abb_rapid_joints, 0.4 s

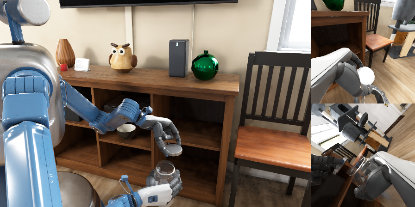R joints -4 57 -51 115 99 50 32, 576 -245 461, 70 72 1, 72 -70 0, 64, tips 21 18 176, 30 107 177, 6 98 177, -18 101 172, -38 133 153. L joints 39 1 -65 113 -6 -101 105, 611 -226 578, 26 -50 -83, -89 -46 -1, 52, tips 22 -16 176, 21 -114 178, 9 -64 89, -14 -61 79, -31 -59 72. Torso joints 21. Camera 159 -1021 1130, 39 85 -34, 91 -42 -1
T_ROB_R: MoveAbsJ [-3.7,57.1,-51.5,115.1,98.7,50.1,32.1], vmax, fine, tool0;
T_ROB_R: g_MoveTo 63.8;
T_ROB_R: Set_thumb [21.1,17.5,175.7];
T_ROB_R: Set_index [29.7,107.2,177.0];
T_ROB_R: Set_middle [6.0,98.0,177.3];
T_ROB_R: Set_ring [-17.7,101.2,172.2];
T_ROB_R: Set_little [-38.5,133.2,152.5];
T_ROB_L: MoveAbsJ [38.5,1.4,-65.5,113.4,-5.9,-101.1,105.3], vmax, fine, tool0;
T_ROB_L: g_MoveTo 51.9;
T_ROB_L: Set_thumb [22.1,-15.7,176.5];
T_ROB_L: Set_index [21.0,-114.0,177.7];
T_ROB_L: Set_middle [9.3,-63.7,89.2];
T_ROB_L: Set_ring [-14.1,-61.2,79.2];
T_ROB_L: Set_little [-31.2,-59.3,71.8];
Set_torso [21.3];

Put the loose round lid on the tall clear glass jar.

T_ROB_R: MoveAbsJ [-3.7,57.3,-51.4,115.3,99.2,50.0,31.5], vmax, fine, tool0;
T_ROB_R: g_MoveTo 48.3;
T_ROB_R: Set_thumb [22.2,40.6,174.1];
T_ROB_R: Set_index [29.6,94.4,176.0];
T_ROB_R: Set_middle [6.0,96.7,176.9];
T_ROB_R: Set_ring [-17.4,98.2,171.4];
T_ROB_R: Set_little [-38.0,135.3,151.4];
T_ROB_L: MoveAbsJ [36.7,-0.8,-70.0,115.4,-7.5,-102.8,106.3], vmax, fine, tool0;
T_ROB_L: g_MoveTo 36.7;
T_ROB_L: Set_thumb [24.2,-44.7,172.5];
T_ROB_L: Set_index [24.0,-84.2,172.8];
T_ROB_L: Set_middle [9.3,-63.1,89.5];
T_ROB_L: Set_ring [-14.3,-61.6,78.9];
T_ROB_L: Set_little [-30.5,-59.0,72.3];
